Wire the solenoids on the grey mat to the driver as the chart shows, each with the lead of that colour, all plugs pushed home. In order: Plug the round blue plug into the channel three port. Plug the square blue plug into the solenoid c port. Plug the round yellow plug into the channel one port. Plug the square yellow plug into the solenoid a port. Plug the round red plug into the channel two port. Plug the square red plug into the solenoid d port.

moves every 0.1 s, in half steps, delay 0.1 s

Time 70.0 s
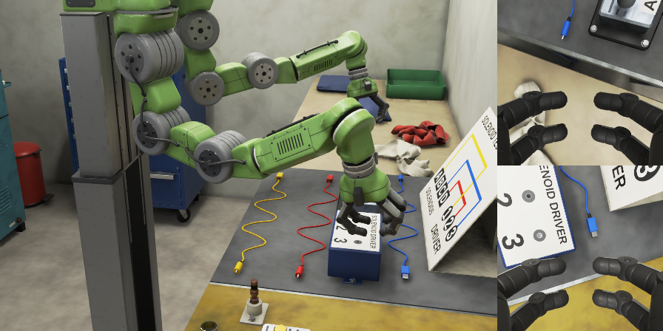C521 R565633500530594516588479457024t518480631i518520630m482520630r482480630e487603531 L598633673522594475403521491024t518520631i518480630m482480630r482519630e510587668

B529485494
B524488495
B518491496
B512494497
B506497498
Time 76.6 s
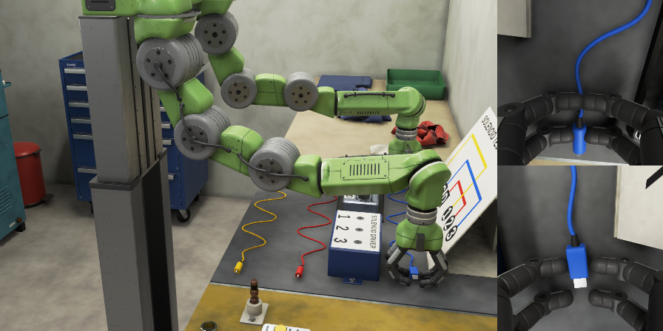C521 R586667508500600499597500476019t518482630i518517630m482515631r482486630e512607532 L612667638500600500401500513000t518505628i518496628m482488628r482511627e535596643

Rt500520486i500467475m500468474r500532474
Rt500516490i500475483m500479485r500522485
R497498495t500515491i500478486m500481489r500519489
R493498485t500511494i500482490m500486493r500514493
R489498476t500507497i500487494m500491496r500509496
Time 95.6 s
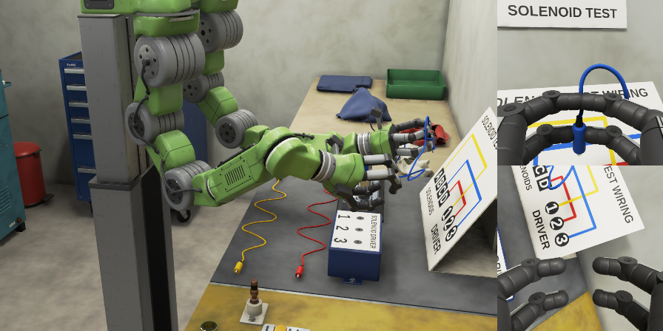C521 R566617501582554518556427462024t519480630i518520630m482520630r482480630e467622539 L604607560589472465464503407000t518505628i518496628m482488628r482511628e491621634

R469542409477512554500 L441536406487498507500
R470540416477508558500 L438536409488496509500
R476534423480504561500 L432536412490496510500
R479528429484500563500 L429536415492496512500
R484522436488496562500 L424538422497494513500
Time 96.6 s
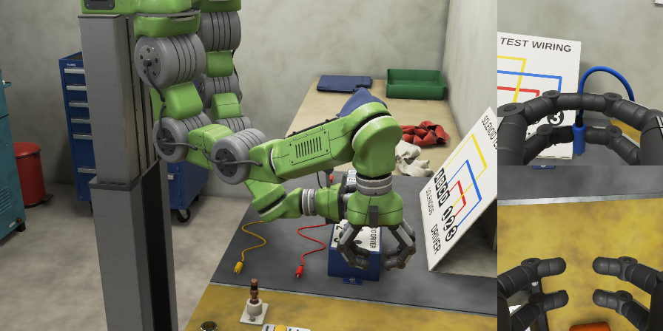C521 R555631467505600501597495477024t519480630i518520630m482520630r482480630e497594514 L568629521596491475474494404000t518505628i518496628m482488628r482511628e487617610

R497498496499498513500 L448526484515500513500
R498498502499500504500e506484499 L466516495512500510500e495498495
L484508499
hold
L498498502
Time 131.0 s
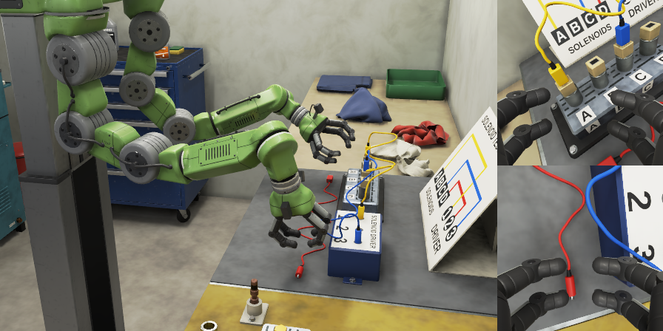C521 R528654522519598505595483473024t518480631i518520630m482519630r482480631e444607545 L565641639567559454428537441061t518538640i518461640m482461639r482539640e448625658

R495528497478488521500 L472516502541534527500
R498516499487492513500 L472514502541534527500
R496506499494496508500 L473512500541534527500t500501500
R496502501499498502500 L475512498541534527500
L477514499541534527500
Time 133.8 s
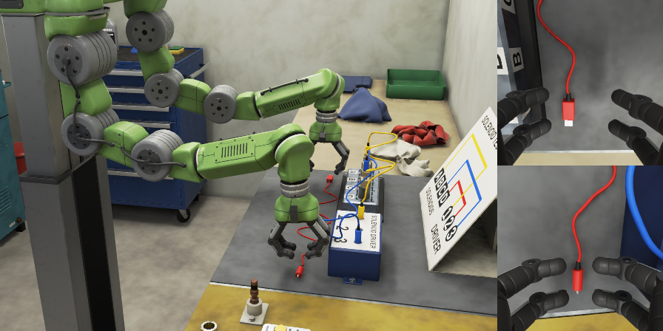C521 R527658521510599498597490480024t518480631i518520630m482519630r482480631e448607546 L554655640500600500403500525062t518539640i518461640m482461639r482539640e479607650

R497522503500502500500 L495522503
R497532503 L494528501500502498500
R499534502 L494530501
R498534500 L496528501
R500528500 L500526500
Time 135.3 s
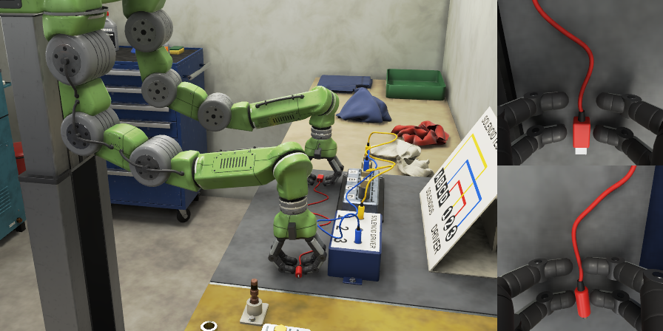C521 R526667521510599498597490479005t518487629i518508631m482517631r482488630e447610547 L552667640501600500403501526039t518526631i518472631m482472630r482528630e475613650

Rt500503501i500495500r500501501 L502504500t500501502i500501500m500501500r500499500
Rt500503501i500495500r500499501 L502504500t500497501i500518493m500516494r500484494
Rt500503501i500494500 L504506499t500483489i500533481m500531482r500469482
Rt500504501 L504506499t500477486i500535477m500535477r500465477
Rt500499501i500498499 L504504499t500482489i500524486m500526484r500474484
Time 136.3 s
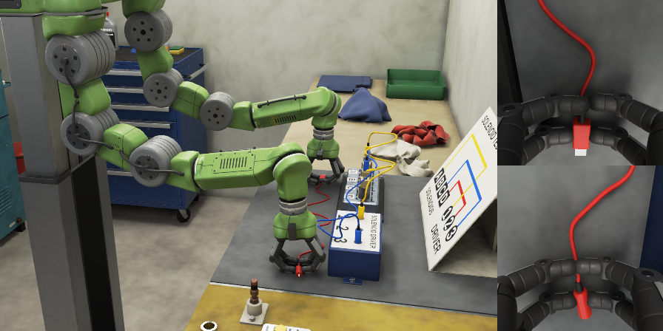C521 R526667521510600497597490479000t518491628i518502629m482513628r482490628e447610547 L553667640501600500403501526000t518512626i518499622m482487627r482516628e477612650

Lt500485492i500517489m500530480r500467479
Lt500482490i500520486m500533475r500464474
Li500520486m500534475r500463473
Lt500483489i500523482m500535472r500462470
Lt501484490i500523480
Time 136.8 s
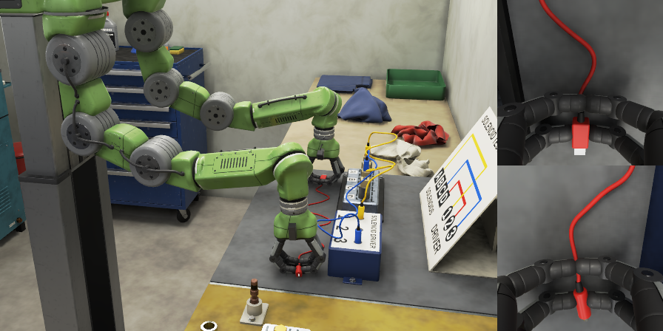C521 R526667521510599497597490479000t518491628i518502629m482513628r482490628e447610547 L553667640501600500403501526000t518509626i518499625m482487630r482515631e477612650

Lm500536470
Lt500484489i500524479m500537469r500462468
hold
hold
hold
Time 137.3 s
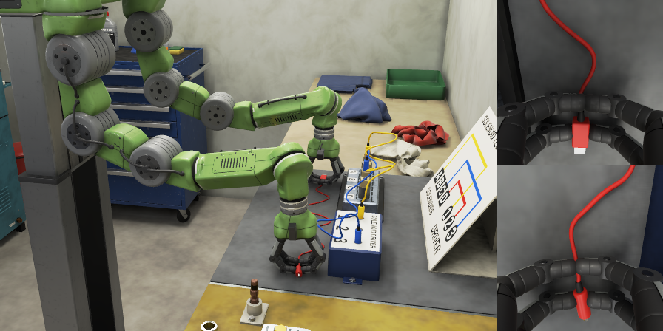C521 R526667521510600497597490479000t518491628i518502629m482513628r482490628e447610547 L553667640501600500403501526000t518509627i518499626m482487631r482515631e477612650

Lt501483488i500524477r500461467
hold
Lm500537468
hold
L498510500t499483488
hold
Li500525477
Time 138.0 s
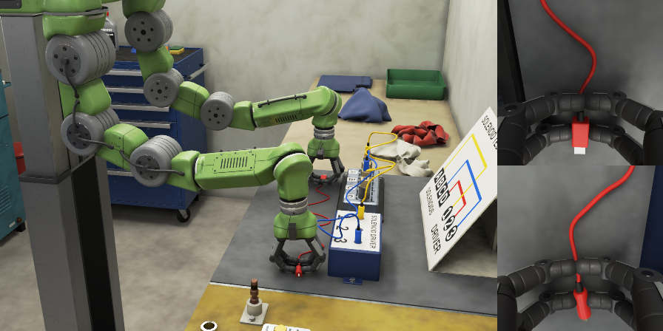C521 R526667521510599497597490479000t518491628i518502629m482513628r482490628e447610547 L553667640501600500403501526000t519508627i518498627m482487631r482514631e477612650

Lt500483487i500526476m500538467r500461466
Lt500482487
hold
hold
Li500526475r500460466
hold
Lr500460465
Lm500539466
Li500527475
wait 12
R500498502 L496504499
R500488500 L496494499
R500472500503500495500 L498478499498498500500m500539465r500460464
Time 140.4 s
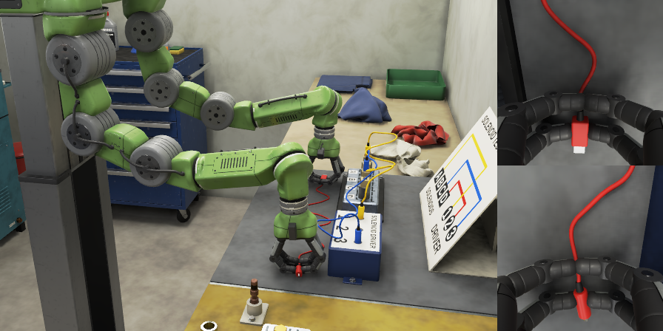C521 R527667521510600498597490479000t518491628i518502629m482513628r482490628e447610547 L553666640501600500403500526000t518508627i518498627m482487632r482514633e477612650

R496458501504502493500 L497460497495496497500t500481486i500527474m500539464r500460463
R494454501511504485500 L497448486491488490500e488496503
R494458499517506478500 L498446472486480483500e482506500
R494466499525508467500 L503452452478472476500t501481485
R497472503532512460500 L507458435471466474500
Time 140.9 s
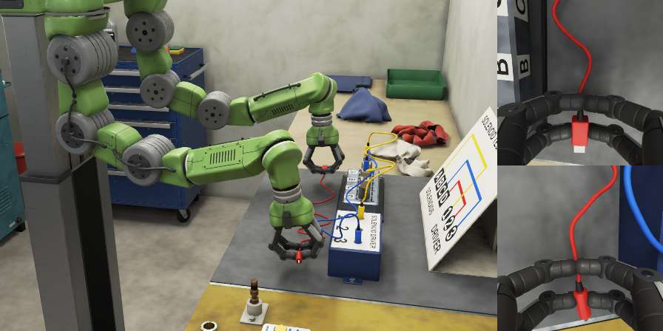C521 R527656522527596510593477473000t518491629i518502629m482513628r482490628e440610546 L554654633513599490402514511000t517508628i518498628m482487633r482514633e472612650

R501476504535516455500 L513460421469462472500
R506474507536518453500 L515458414467460471500i500528473m500540463
R511470512535522455500 L517458412464458469500r500460462
R518464514535524455500 L517458414464460469500
R527456518533528455500 L518458418464460469500
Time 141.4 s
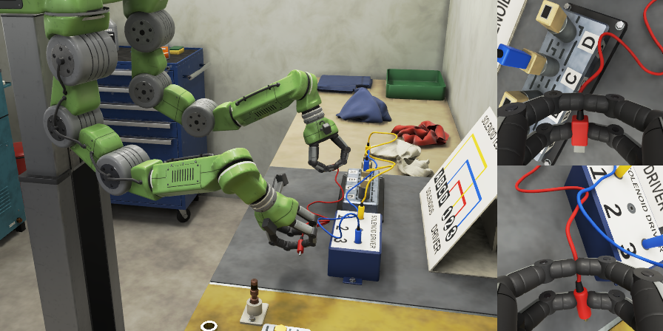C521 R530647525566570528571455446000t518491629i518502629m482513628r482490628e425617548 L560643610545585473413536468000t518507628i518498628m482487633r482514633e462617647

R537452520531530458500 L521456423464460467500r500459462
R548448520532532460500 L523458433464462467500
R558444521532536460500 L523460441464462467500
R567444522530538462500 L524462451464462467500
R570450521531538464500 L524464462461464466500
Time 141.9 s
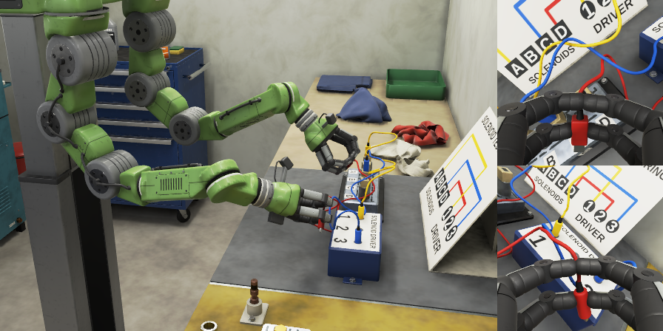C521 R545633529592534518533457416000t518491629i518502629m482513628r482490628e419621554 L567631593577558472443540428000t518507628i518498628m482487633r482513634e455622643

R570460519533538466500 L525468474459466466500i500529472
R566476520537538467500 L523476484459468466500
R555494518540538470500 L524486497457474467500t501481484
R543512517541536474500 L522496505455480467500
R528526514538530479500 L517504510456488471500
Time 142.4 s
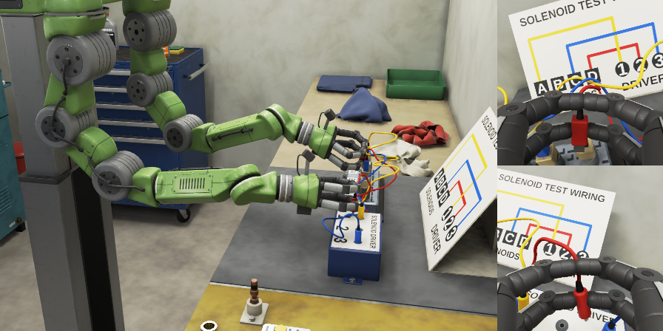C521 R562628532599504488489490401000t518491629i518502629m482513628r482490628e424622556 L575625589596519479476516404000t520508628i518498628m482487633r482513634e451627643

R517532512533522484500 L511512514461494474500t499480484
R506528509524516488500 L505514513471498482500i500528472
R499520506517510492500 L502514508481502490500
R497512503509506496500 L501506504490502494500
R498502500502502500500 L499502502
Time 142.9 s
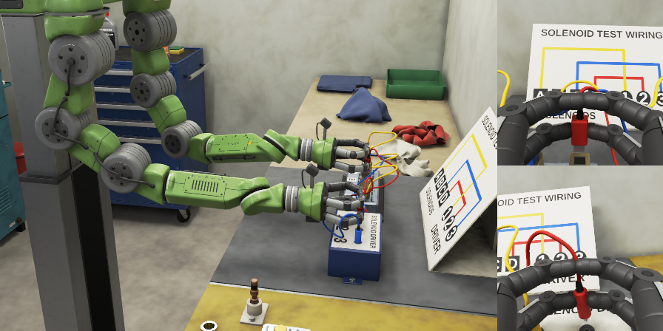C521 R564634533598499478478508403000t518491629i518502629m482513628r482490628e427618557 L577627591597504478478499403000t519508629i518498629m482486633r482513634e449632644

hold
Li500529471
hold
R499500502 Lm500541462
R499504502 L496504501
R497510503 L496512501
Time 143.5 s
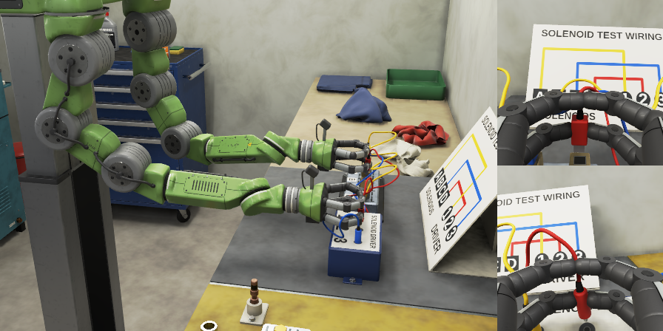C521 R564634533598500478478508403000t518491629i518502629m482513628r482490628e427618557 L577628591597503478478499403000t519508629i518498629m482487633r482513634e449632645

R496514501 L496518501r500459461
R496516501 L496518501
R498514500 L496514501
R499510502 L498512500
R499508502
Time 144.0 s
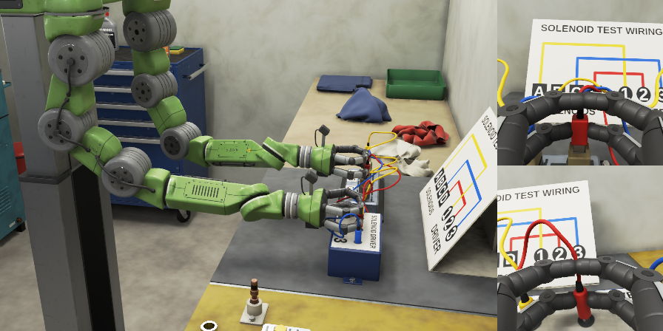C521 R563638534598499478478508403000t518491629i518502629m482513628r482490628e427621557 L576631591597503478478499403000t519507629i518498629m482487633r482513634e449633645

L499508502
hold
Lt499484487i500525476m500538468r500462467
Lt499488490i500521482m500534474r500465473
Lt499492493i500515487m500530480r500470479
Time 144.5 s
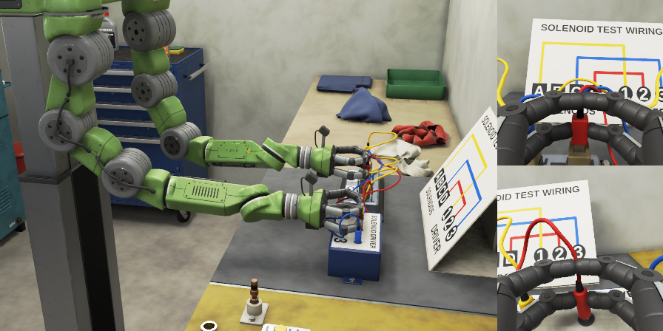C521 R563638534598499478478507403000t518491629i518502629m482513628r482490628e428622557 L576632591597503478478499403000t518508629i518498629m482487633r482513634e449633645

R498506500 L499510502t500496495i500510491m500525485r500475484
R498510500 L499514502t500500498i500503496m500519490r500481489
R499514502 L499518502t500504501i500497501m500512495r500487494
R499518502 L498524500i500496502r500488495
R499522502 L500526500
R498526500 L500530502t500495497i500507495m500521488r500478487
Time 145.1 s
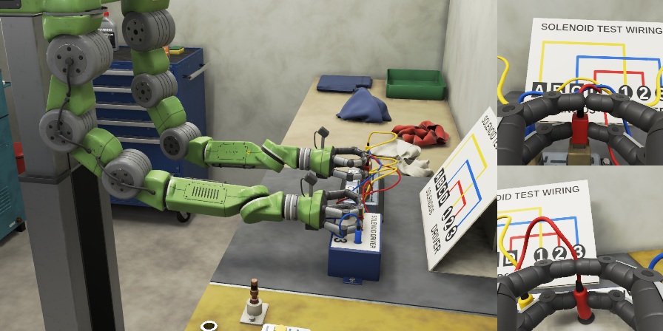C521 R563638534598499478478508403000t518491629i518502629m482513628r482490628e428623557 L576633591597502478478499403001t518512629i518496629m482486634r482514635e449633645

R500530502 L502528501t500485490i500520483m500533475r500466474
R500530502 L502534501t500479483i500528472m500541460r500459459
R499534502r500531474 L500536502t500481486i500526475r500459460
R500538502 L502538501i500527475
L504532501t500482486
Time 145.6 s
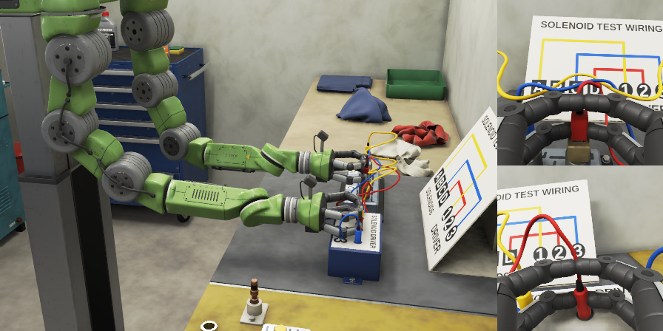C521 R563639533597497478478508403000t518491629i518502629m482513628r482490628e428625557 L576635591597501478478499403000t519507627i518498627m482486634r482513634e449634644

Lt499481485i500529473m500542460r500459460
Lt500481485i500530473m500543460r500458460
Lt501480485
Lt501479484i500530471r500458459
Lm500543459
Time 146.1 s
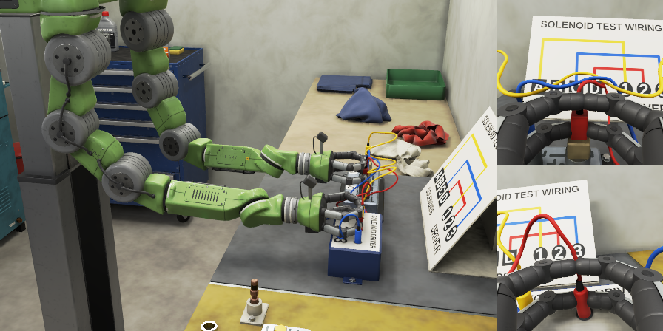C521 R563639533597497478478508403000t518491629i518502629m482513628r482490628e429625557 L575635591597501478478499403000t519508629i518498629m482486634r482513634e449634644

R501528504 L505522503
R501514504 L505510503r500458459
R501506504t501517487i500474476m500474481r500527480 L504504501t499483487i500525477m500538466r500463466
R500504502t500505495i500492491m500488493r500512493 L504502501t499496495i500506492m500520484r500481484
R499502502t500493501i500512500m500503501r500495501 L502500501t500510502i500486501m500498495r500503495
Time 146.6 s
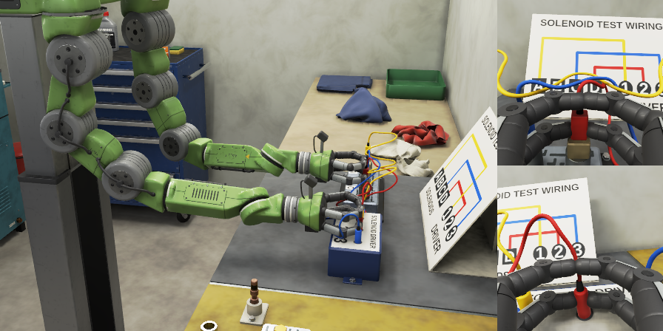C521 R563639533598500478478508403000t518490629i518502630m482513628r482490628e428623557 L576635591597503478478500403000t519508629i518498629m482486634r482513634e449634645

Rt500490501i500518501m500507502r500490502 L502500501t500514503i500480502m500492496r500509496
R501500504t501488502i500518501m500508502r500489502 L500498502t500512504i500477504m500491497r500510497
Rt500494501i500512501m500507502 Lt500506501i500479505m500492499
R493496504i500503501r500497501 L495496505i500489503m500497500r500503500
R487496505t500501500m500500501 L487496505i500500501r500500501
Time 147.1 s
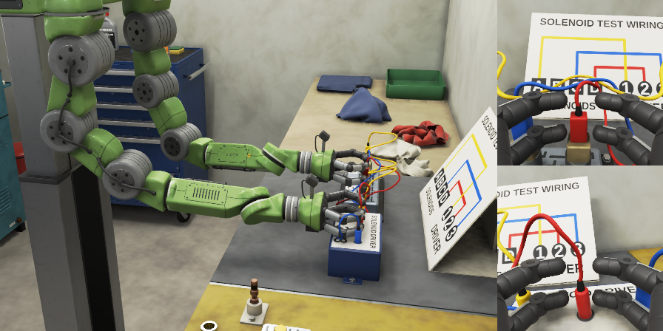C521 R564640533598500478478508403027t518479630i518522630m482521631r482480630e427622557 L576635591597503478478499403030t519521631i518475631m482479629r482523630e449633645

R479496505m500499500r500501500 L479496509i500504500
R470494505498500500500i500499500m500498500 L472496511500500500500m500500501
R460486495494498501500 L468494522500500502500r500499500
R455474484490498502500 L469486534503500503500i500501500
R453462466489498505500 L473476553503500503500
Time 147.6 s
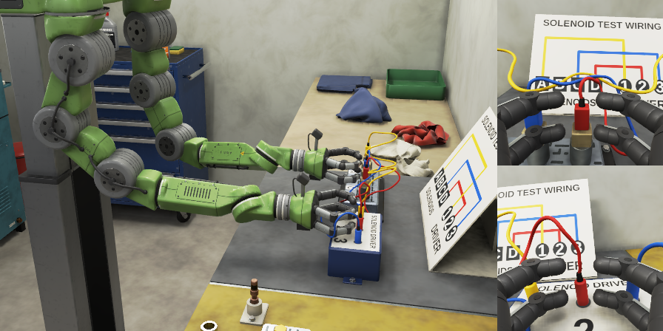C521 R555637532598500479479503402024t519480630i518520631m482520631r482480631e419622558 L569634596597505478478500403028t519522631i518478631m482478631r482522631e442634649

R453448449488498503500t500499501i500501500m500501500r500499500 L479468569503500503500t500501500i500499500m500499500r500501500
R453448437494498501500t500493501i500507500m500507500r500493500 L482462582t500507500i500493500m500493500r500507500
R451454429502500500500t500488501i500512501m500513501r500487501 L486460590t500511501i500489501m500489501r500511501
R454468433505502497500t500489501i500511501 L487464585497498497500
R457484440509504494500 L488466573497498495500
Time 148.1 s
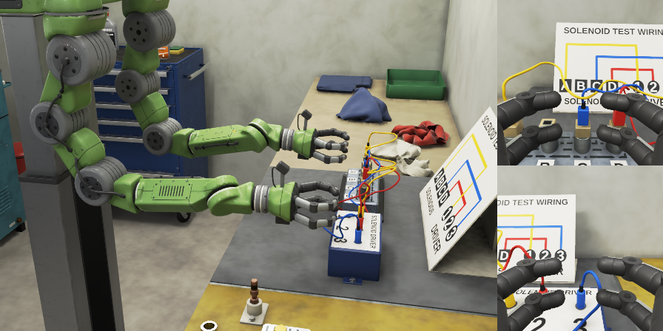C521 R544626518598501480480500402041t519471631i518528632m482528631r482472631e410629559 L565625615597507478478501403044t519530631i518470631m482471631r482529631e432631655

R465498455511504495500 L490476554497500495500
R475504471509504496500 L494484536
R487504487505502497500 L496492519
R495500495
hold
